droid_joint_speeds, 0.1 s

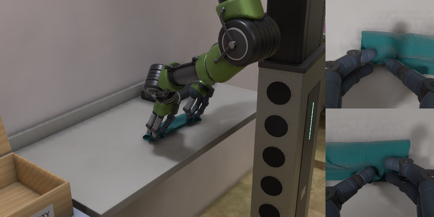R joints -55 -35 102 8 -23 141, 231 -62 30, 33 -4 -94, -15 -99 -1, 13, tips 0 -15 143, 12 15 146, -12 15 147. L joints -16 -34 101 48 -54 65, 261 107 27, 33 -5 -94, -15 -99 0, 14, tips 0 17 144, 12 -14 146, -12 -16 146. Torso joints 845. Base. Camera -427 1131 642, 50 -77 -40, -84 -53 -3

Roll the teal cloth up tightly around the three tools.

[-0.02, -0.03, 0.03, -0.04, 0.00, 0.05, 0.81, 0.000, 0.000, 0.000, 0.000, 0.000, 0.000, 0.000, -0.013, -0.004, 0.13, 0.00, -0.02, 0.02, -0.07, -0.11, 0.81, 0.000, 0.000, 0.000, 0.000, 0.000, 0.000, 0.000, 0.000, 0.000, 0.000, 0.000, 0.000, 0.00]
